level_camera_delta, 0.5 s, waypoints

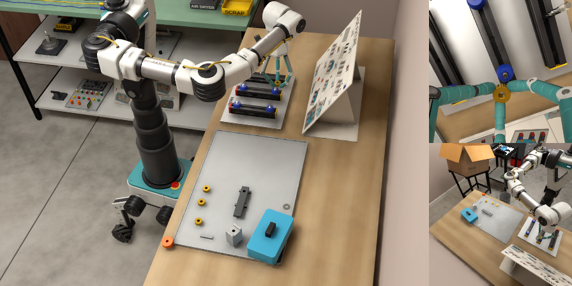R 112 1274 1495, 0 100 0, 92 1 39, 19, tips 0 -14 198, 15 8 199, -14 8 199. Base. Camera 1375, -7 72 69, 100 9 0

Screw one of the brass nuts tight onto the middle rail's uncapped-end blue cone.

R504500505500499499486t500514495i479488491m521489491 B500500500
